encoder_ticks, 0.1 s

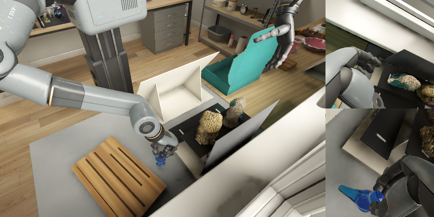R joints 54 54 -90 101 58 -37 -6, 517 -134 77, 6 -30 -95, 29 92 -27, 17, tips 17 30 123, 25 64 124, 6 63 125, -14 43 56. L joints 43 81 -48 76 -61 67 -135, 583 309 355, -21 -80 -56, -69 -29 67, 96, tips 17 13 122, 29 -106 123, 6 -107 125, -18 -107 121. Torso joints 793. Base. Camera 755 -336 665, -51 45 -73, 66 75 0
2668,2661,1026,3194,2706,1622,1978,17,17,30,123,25,64,124,6,63,125,-14,43,56,2533,2967,1502,2908,1351,2810,513,96,17,13,122,29,-106,123,6,-107,125,-18,-107,121,793,0,0,2048

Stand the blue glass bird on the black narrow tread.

2658,2701,1026,3208,2777,1698,1879,2,17,42,120,25,59,123,6,54,121,-13,42,56,2533,2967,1502,2908,1351,2810,513,96,17,13,122,29,-107,124,6,-107,125,-18,-107,121,793,0,0,2048
